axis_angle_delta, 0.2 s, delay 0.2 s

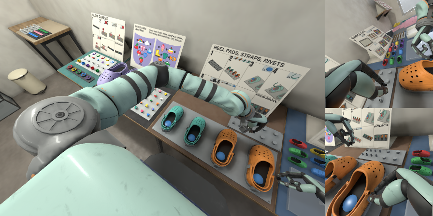R 356 -309 48, -31 74 -60, 94 17 -29, 2, tips 13 30 105, 13 50 105, 6 37 56. L 462 -152 116, -8 -32 -95, -65 74 -19, 1, tips 13 -30 105, 13 -50 106, 6 -37 55. Base. Camera 94 41 593, 43 35 -83, 57 -82 -5

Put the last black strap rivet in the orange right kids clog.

right position: 0.0 0.0 0.0; gripper: 0.0; thumb: 0.1 0.6 -0.1; index: 0.0 -0.5 -0.2; middle: 0.0 0.0 0.1
left position: -4.0 -1.3 0.4; rotation: -0.31 0.71 0.63 16.7; gripper: 0.0; thumb: 0.1 -0.8 -0.2; index: 0.1 0.8 -0.2; middle: 0.0 0.0 0.0
base: 0.0 0.0 0.0
